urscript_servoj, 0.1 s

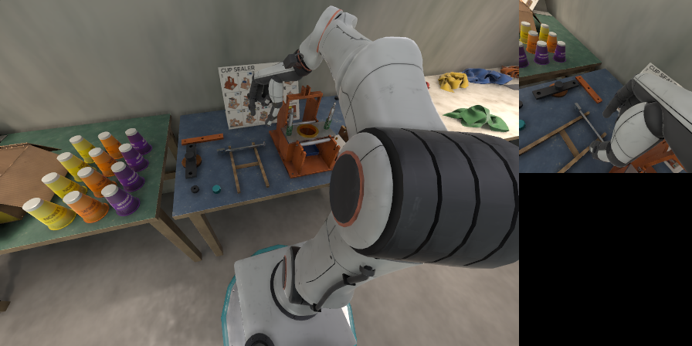R joints 21 -6 99 16 84 -78, 541 -9 250, -4 22 -97, 87 48 8, 33, tips 21 29 177, 21 104 178, 9 62 105, -14 57 93, -31 56 84. Torso joints 265. Base. Head -15 50. Camera 15 136 587, 62 -17 -77, -26 -97 0
servoj([0.3685, -0.1111, 1.7310, 0.2856, 1.4610, -1.3695])
rq_move(193)
set_thumb([0.021, 0.029, 0.177])
set_index([0.021, 0.104, 0.178])
set_middle([0.009, 0.062, 0.105])
set_ring([-0.014, 0.057, 0.093])
set_little([-0.031, 0.056, 0.084])
set_torso([0.265])
set_base([0.000, 0.000, 0.0000])
set_head([-0.2611, 0.8739])

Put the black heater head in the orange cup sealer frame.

servoj([0.2641, -0.0843, 1.7358, 0.3074, 1.4495, -1.4484])
set_little([-0.030, 0.056, 0.084])
set_head([-0.2594, 0.8730])
